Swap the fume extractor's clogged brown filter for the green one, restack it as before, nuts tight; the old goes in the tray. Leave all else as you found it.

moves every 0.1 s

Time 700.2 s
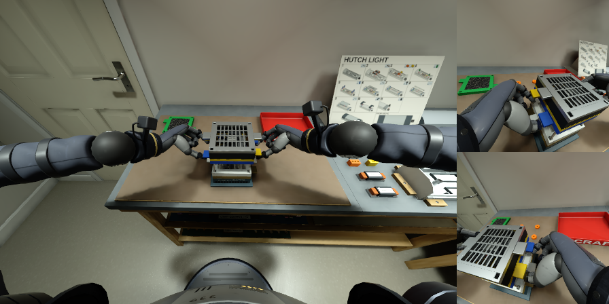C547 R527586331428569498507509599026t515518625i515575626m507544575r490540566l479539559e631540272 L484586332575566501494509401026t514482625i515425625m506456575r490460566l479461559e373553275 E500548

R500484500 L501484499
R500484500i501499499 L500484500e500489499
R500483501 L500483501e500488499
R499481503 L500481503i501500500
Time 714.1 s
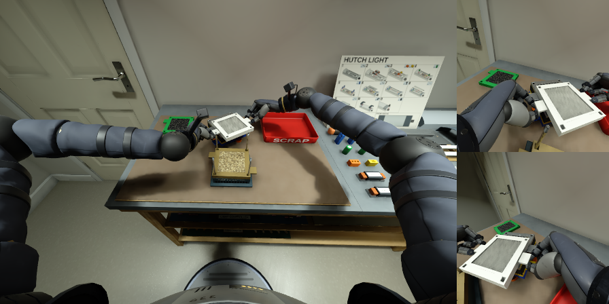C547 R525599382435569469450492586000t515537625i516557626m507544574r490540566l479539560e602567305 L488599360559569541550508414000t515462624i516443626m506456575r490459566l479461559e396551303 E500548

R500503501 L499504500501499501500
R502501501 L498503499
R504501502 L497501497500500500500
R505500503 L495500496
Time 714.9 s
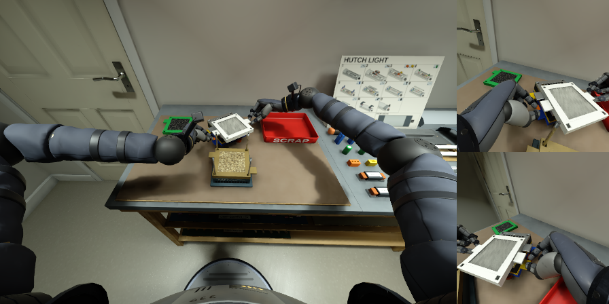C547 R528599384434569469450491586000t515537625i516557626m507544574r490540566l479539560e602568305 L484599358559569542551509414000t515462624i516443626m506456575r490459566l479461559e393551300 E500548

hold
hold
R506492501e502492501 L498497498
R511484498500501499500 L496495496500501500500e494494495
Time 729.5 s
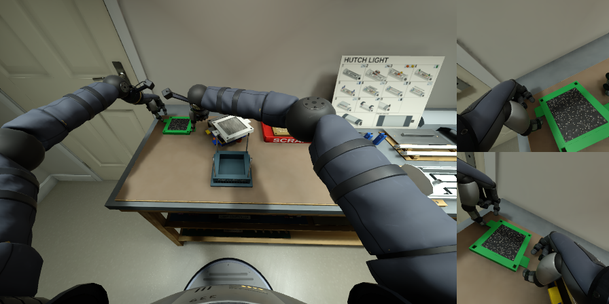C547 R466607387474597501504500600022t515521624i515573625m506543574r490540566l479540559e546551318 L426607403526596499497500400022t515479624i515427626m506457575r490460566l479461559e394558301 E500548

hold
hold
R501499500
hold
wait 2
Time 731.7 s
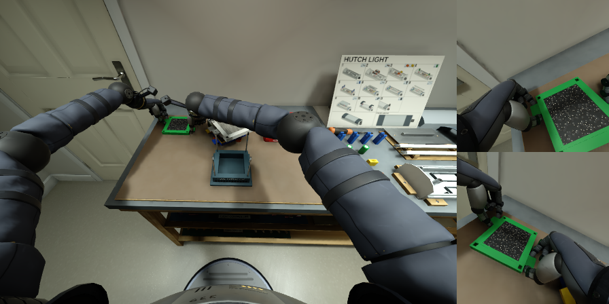C547 R463612388474597501503500600011t516528624i516564624m506543571r491540563l479540556e542559318 L427612404526597499497500400012t515473625i515436626m506457574r490460566l478461559e395560302 E500548

Rt501513496i502489497m500500497l500500498 Lt501483495m500500497l501499497
Rt501514496i502488497m500500497r500500497l500500498 L500501500t501482495i502516495m500500497r500500497l501499498
Rm500500497l500500498 Lt501484496i502515495m500500497r500500497l501499498
Ri501487496m500500497r499500497l500501498 Lt501486497i502513496m500500497r500500497l500500498
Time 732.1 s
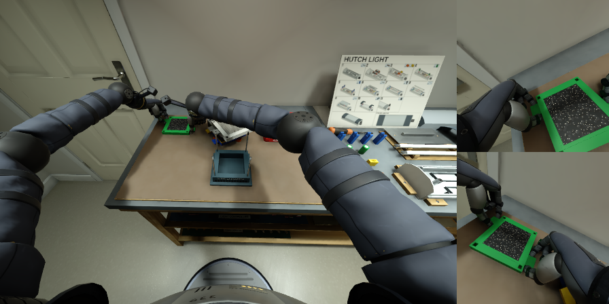C547 R463612388474597501504500600010t516528624i517564625m506543567r491540560l479540554e542559318 L427612404526597499497500400010t515472624i515437626m506457571r490460562l479460556e395560302 E500548

Lt500491498i501509498m500500497r500500497l500500498
Rm500501498r500501498l500501498 Lt500489497i501510497m500500497l500500498
R500498501 L500498500t501487497i502513496m500500497r500499497l500499498
R500493501 L500493500t501489497i502512496m500500497l500499498
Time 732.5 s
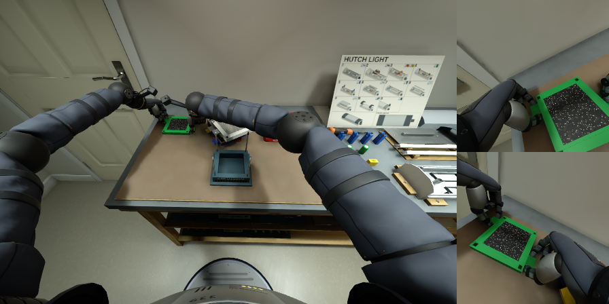C547 R463612388474597501504500600011t515528624i516564625m506544564r490541557l478541551e542559317 L427612404526597499497500400011t515472625i515436626m506457566r490459558l479460553e395560302 E500548

R501486499t501512497i501490497m500501499r499501499 L501486499t500492498i501509497
R503480495t500507499i500495499 L503479496m500499498r499499499
R506477489t500505499i500496499r500502499 L506477489i501508498m500499499
R510478481r500501500 L510479481m500499500
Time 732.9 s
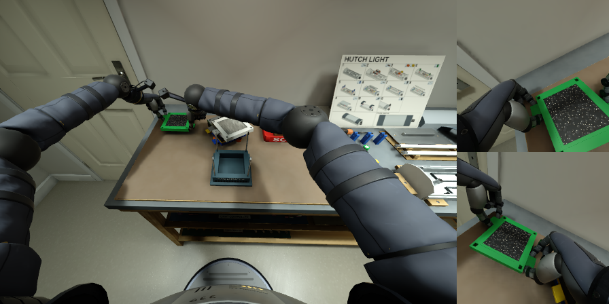C547 R465604385474597501504500600012t515528624i515565625m506545563r490542556l478541551e546555318 L428604401526597499497500400012t515473625i515437625m506456564r490458557l479459551e393556300 E500548

R514480476t501506499i501494499m500499501l500500501 L514480476t501490498i502509498r500499500
R516482473 L515481473t501489497i502511497
R516482472t501508498i501492498e529485500 L516482472t501487497i502513496m500500499r500499499
R516482472t501510497i501491497m500501499e527486499 L516482471t501486496i502514495
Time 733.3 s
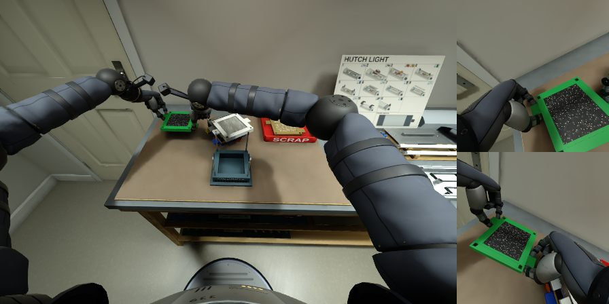C547 R471597374474596502504499600011t515528624i515565625m506544564r490543557l478541552e558550319 L435596390526597500497501400011t515472624i516436626m506455564r490457557l479459551e385552293 E500548

R516482472t501511497i501489497l500500499e525486498 L515483471t501485496i502516495l500499500
R516483472t502513497i502488497 L515483472t501483495i502517494
R516482472t501514496i502487496r500501499 L516482473499500500500m500499500
R516482472t501511497i502489497 L516482473i503517495
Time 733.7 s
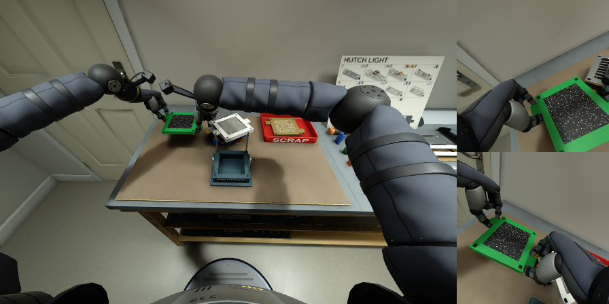C547 R478589362474597501504500600011t515529624i515565625m506545563r490543556l478541551e569545318 L442589377526597500497500400011t515472624i515437625m506455563r490457556l478458551e381549288 E500548

R516482472t501513497i502487496 L516482472e493490489
R516483472t501511497i502489497 L515482472
R515482472t501509497i501490497e518486494 L515482472
R515482472t501508498i501492498e517486494 L516482472
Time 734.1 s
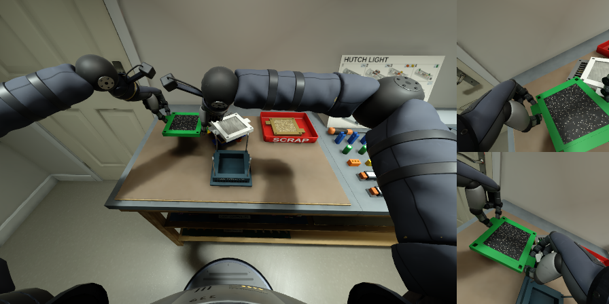C547 R484581349474596501504500600011t515529624i516565625m506545563r490543556l478541551e577539315 L448581365526597500497500400011t515472624i516437626m506455563r490457556l478458551e378545284 E500548

R516482472t500505499i500495499e517487493 L516482472
R516483473r500500501e516488493 L516483472
R518484473e517489492 L517483473
R520485474m500499501r500499501l501500501e519490491 L520485474
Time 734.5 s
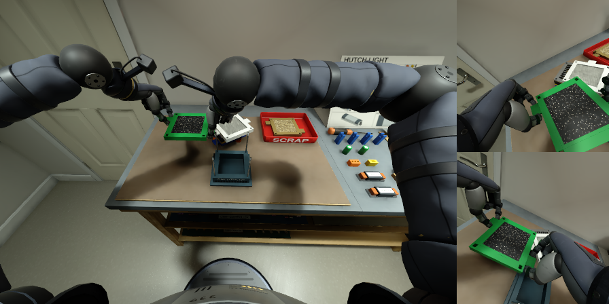C547 R492574337474596501504500600012t515528624i515565625m506545563r490543556l478541551e584534312 L455574353526597500497500400011t516472624i516437626m506455563r490457556l478458551e377542281 E500548

R524488477e522494490 L524488476
R528490480e527496488 L528490480
R531494484e530499486 L532494484
R534499488500500500500t500507499i501493498e533503483 L534499488
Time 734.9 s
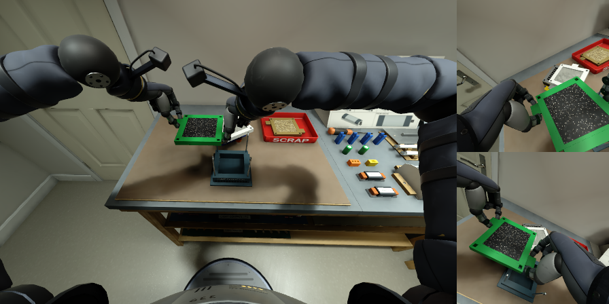C547 R503569328474596501504500600012t515528624i515565625m507544564r490542557l478541552e595532307 L467569344526597499497500400011t516472624i516437626m506455563r490457556l478458551e381537285 E500548

R535503492m500500501 L535502492
R535505495t501507499 L535505495
R532508496 L532508496
R527511496 L526511496
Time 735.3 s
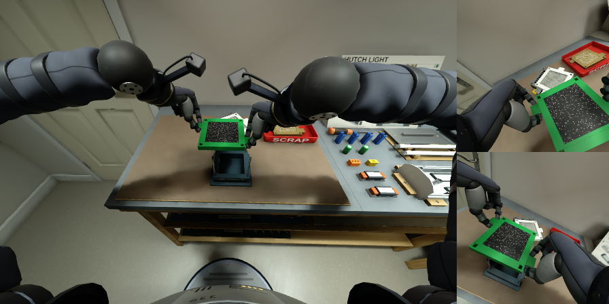C547 R518571325473596501504500600011t515528624i515565625m507544564r490542557l478541552e610537298 L482571341526597499497500400011t516472624i516437626m506455563r490457556l478458551e390534295 E500548

R519512497 L519513497t501486496i502515495
R511513499500500499500 L511513498t500488497i501513496
R505510500 L504510499t500493498i501509497
hold
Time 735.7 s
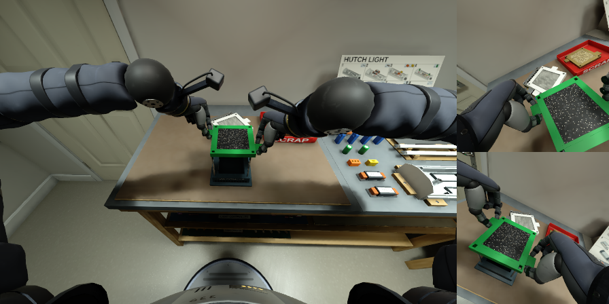C547 R524577324474597501504500600011t515528624i515565625m507544564r490542557l478541552e616541294 L488576340526597499497500400012t515473624i515437626m506455563r490457556l478458551e395536299 E500548

L500501500m500501501r500500501l500501500
Lt500491498i501508498
hold
hold
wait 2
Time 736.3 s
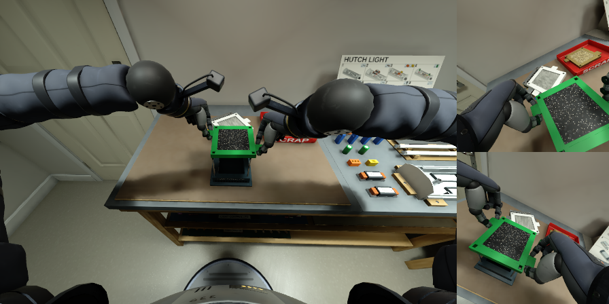C547 R524577324474597501504500600011t515528624i515565625m507544564r490542557l478541552e616541294 L488577340526597499497500400012t516473624i516437625m506456564r490457557l478459551e395536299 E500548

R499502500502501500500 L499501502502501500500
R498504501503502500500 L499503503503502500500e497500498
R498505501 L499504502
R499504500 L499503501
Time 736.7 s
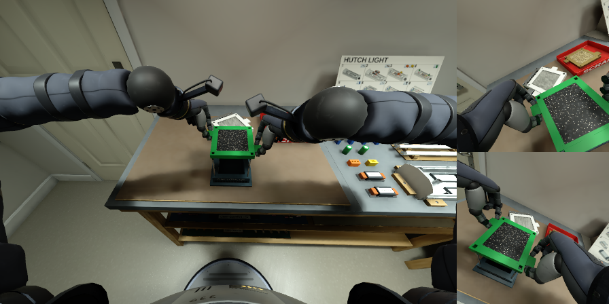C547 R524578324474597504505497600011t515528624i515565625m507544564r490542557l478541552e615542295 L488578341526597501495503400012t515473624i516437625m506456564r490457557l478459551e394536299 E500548

R500504500 L500503500
R500503500 L500503500
R500503500 L500504500
R500503500 L500504500
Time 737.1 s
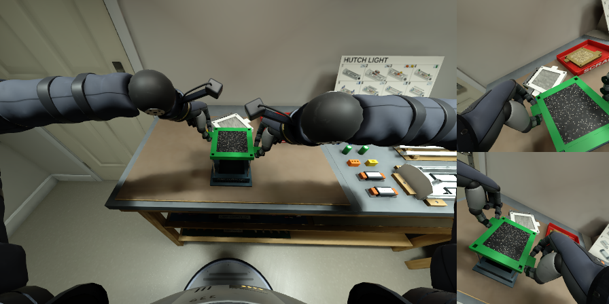C547 R523580324474597504505497600011t515528624i515565625m507544564r490542557l478541552e615543295 L488580341526597501495502400012t515473624i516437625m506456564r490457557l478459551e394537299 E500548

R500502500
hold
hold
R500507499 L500506500
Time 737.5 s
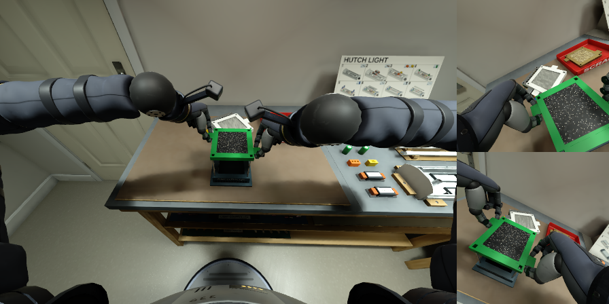C547 R523581324474597504505497600011t515528624i515565625m507544564r490542557l478541552e615543295 L488580341526597501495502400012t515473624i516437625m506456564r490457557l478459551e394537299 E500548

R500514500 L500514500
R500520500e502507500 L500521500
R501525500 L500527500t500490498l501500501
R501527501 L500528500t500491498
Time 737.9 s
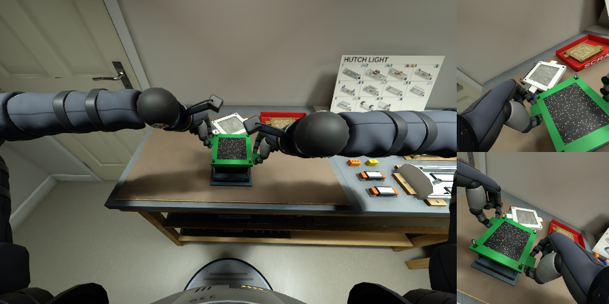C547 R524589324474597504505497600011t515528625i515565625m507544564r490542557l478541552e616546295 L488588341526597501495502400012t515473624i516437625m506456564r490457557l478459551e394542300 E500548

R500527500 L500527500m500500501e499512502
R500525499 L500525500e500511502
R500522500 L500522499e500512502
R500517500 L500517500e499509501
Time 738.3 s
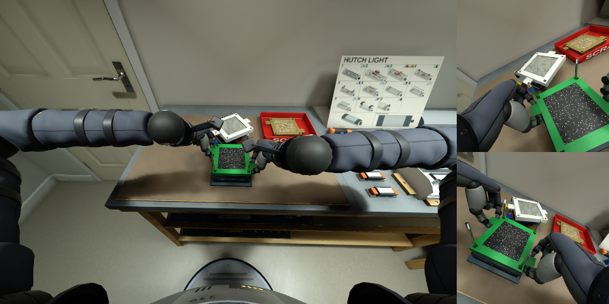C547 R523600324474597504505497600011t515528625i515565625m507544564r490542557l478541552e616553296 L488600341526597501495502400012t515473624i516437626m506456564r490457557l478459552e394548301 E500548

R500511500t500506499i501494499 L500512500t500493499i500506498e501505501
R500505500t500502500i500498500 L500505500t500498500i500502500
Rt500499500i500501500 Lt500501500i500499500
Rt500497500i500502500 Lt500503500i500498500
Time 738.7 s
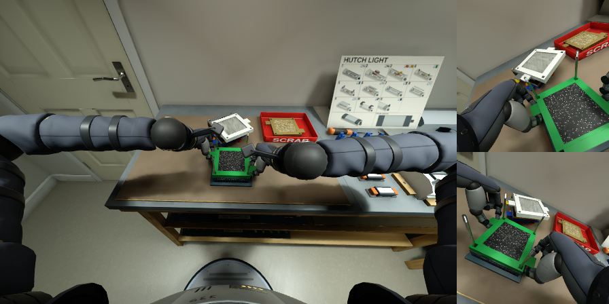C547 R523603324474597504505497600012t515528625i515566625m507544564r490542557l478541552e616555296 L488603341526597501495502400013t515474625i515435626m506456564r490457557l478459552e394549301 E500548

Rt500496500i500503500 Lt500504500i500498500
Rt500496500i500504500 Lt500504500i500496500
Rt500495500i500504500m500499504r500499504l500499501 Lt500504500i500493500m500501503r500500502l500501503
Ri500503500m500500506l500498505 Lm500502504r500503504
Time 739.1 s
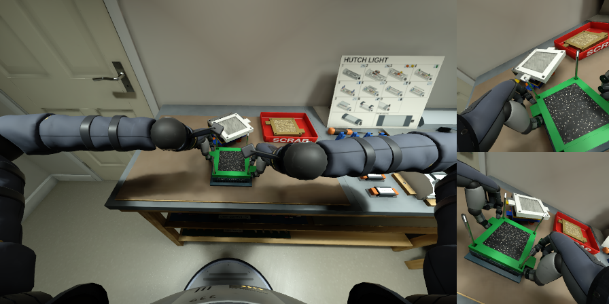C547 R523603324474597504505497600019t515523625i515570625m507544566r490542558l478541552e615555296 L488603341526597501495502400020t515478625i515430626m506456565r490457558l478459553e394549301 E500548

Ri500502500m500500506 Lt500501500m500501507r500501503
Rm500500505r500500502 Lm500500506r500500502l500500502
Rm500500504r500500502l501500502 Lm500499505r500500502
Rr500500502 Ll500500502
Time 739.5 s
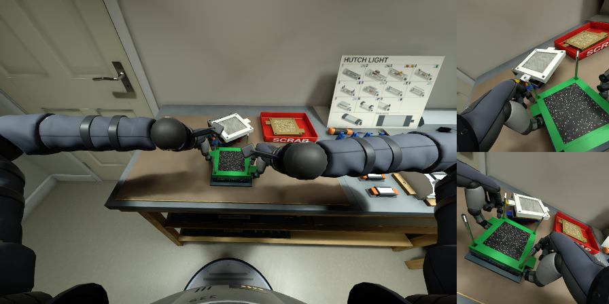C547 R523603324474597504505497600022t515521625i515572625m507544573r490541562l478539557e616555296 L488603341526597501495502400022t515479625i515427626m506457573r490459562l478460556e394549301 E500548

Rr500500502l500500502 Lr500500502
Rr500500502l500500502 Lr500500502l500500502
Lr500500502
R501499500r500499501 Lr500500502l501500501
R504493503r500499501 L499497500
R508487509500499501500 L498493501500499499500r500501501l501501501
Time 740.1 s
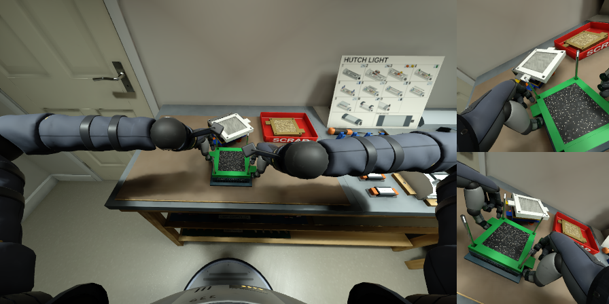C547 R524602325474597504505497600023t515521625i515573625m507544574r490541565l478539559e616554295 L487602341526597501495502400023t515479625i515427626m506457574r490459565l478460558e394549301 E500548

R514489520500494505500 L496491503500495495500r500501501
R518493530500490509500t501506500i500496500r500500501 L495492505500491491500t500495500i500506500
R519496539500488511500i500495500 L495494508501489489500t500494500i500507500
R516499545499488511500t500506500 L495494511501489489500i500507500
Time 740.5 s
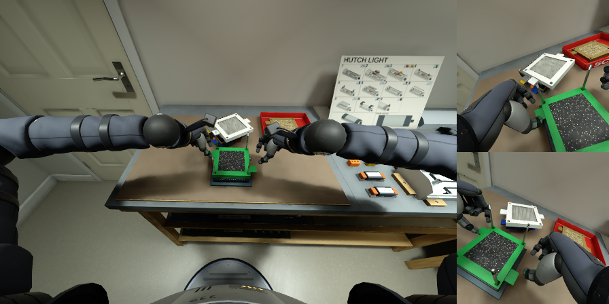C547 R530598337463593500493498600017t515525625i515570625m507544574r490540566l478539559e626555284 L486599344537593505507503400017t515476625i515431626m506457574r490460566l479461559e390550299 E500548

R512499548499488511500t500505500i500495500 L494496514502489489500t500495500i500507500
R509498550499488512500t500505500i500495500e497501505 L494498516502488489500t500495500i500507500
R507498551498488512500t500505500i500495500 L495499516503488489500t500495500i501507500
R505498551498488511500t500505500i500495500 L496500515503489490500t500495500i501507500e497507498
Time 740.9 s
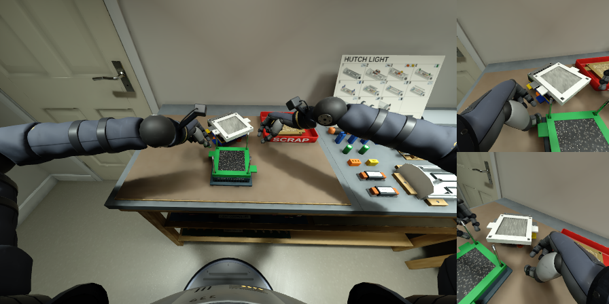C547 R535597358449585489475498597008t515531625i515564625m507544574r490540566l478539559e625556285 L484597350550585516525503403007t515470625i516440626m506457574r490460566l479461559e388554297 E500548

R500499549497488510500t499505500i500495500 L497501513503489490500t500495500i501507500
R496500547497489510500t500505500i501495500 L499503511504488490500t500495500i501507500
R493503542496489511500t500506500i501495500 L500505509505488490500t500495500i501506499
R490505534496489510500t500506500i501495500 L501505506505489490500t500495500i500504499
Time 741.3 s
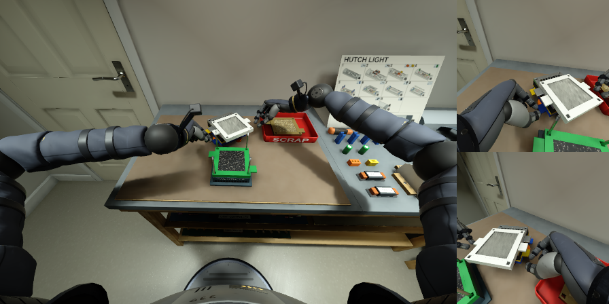C547 R534596376440577476460497592000t515536625i516559626m507544574r490540566l478539559e611565299 L484597355557577528540503409000t515464625i517446626m506457574r490460566l479461559e389560297 E500548

R489508521497491508500t500506500i500495500 L502505504504492492500t500495500
R490509509499495505500i500495500 L503504502503495496500t500495500
R495506503500498502500t500503499i500498499r500500499 Lt500498499i500502499m500500499r500500499
Rt500504499i500497499m500500499l500500499 Lt500498499l500500499
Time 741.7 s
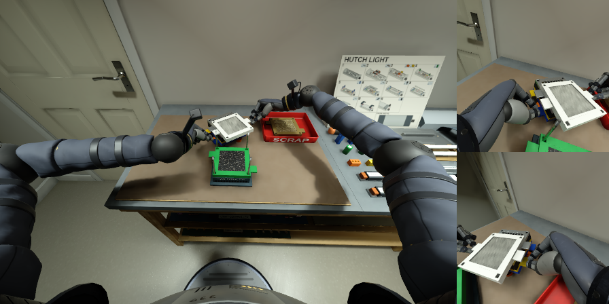C547 R529599383436569466450496587000t515541625i516554626m507544574r490540566l478539559e601570305 L485599358561570538550504414000t515460625i516448626m506456574r490460566l479461559e391564298 E500548

Rt500503499 L500500500500500499500m500500499r500500499
Lm500500499r500500499
Rt500503499
Rm500500501l501500501
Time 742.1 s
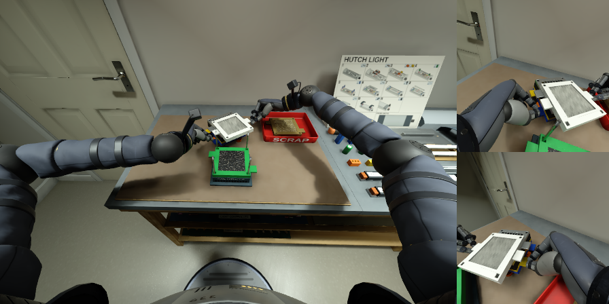C547 R529599384436569466450496587000t515540625i517551625m507544573r490540565l478539558e601570306 L485599358562569538550503414000t515461625i517448625m506456573r490460565l479461558e390564297 E500548

L500500499
Rr500500501
Rt500503499i500501500
L500500500
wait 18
Rt500503499
hold
hold
hold
hold
hold
hold
hold
hold
hold
